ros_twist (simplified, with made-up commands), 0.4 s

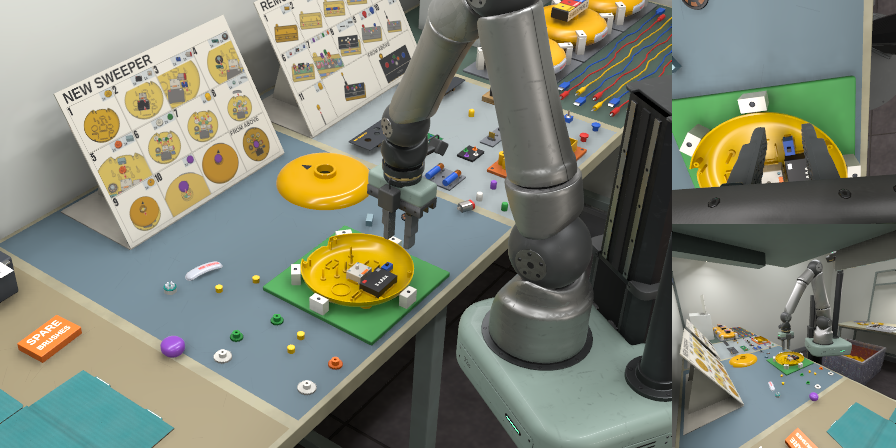R 125 -309 69, 0 -1 -100, -47 89 -1, 32. Base. Camera 764 989 1112, -30 -76 -58, -93 37 0

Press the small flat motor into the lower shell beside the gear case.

twist: {linear: {x: -0.199, y: -0.118, z: 0.002}, angular: {x: 0.01, y: 0.01, z: -0.37}}
gripper: {position: 0.032}
cmd_vel: {linear: {x: 0.000, y: 0.000}, angular: {z: 0.000}}
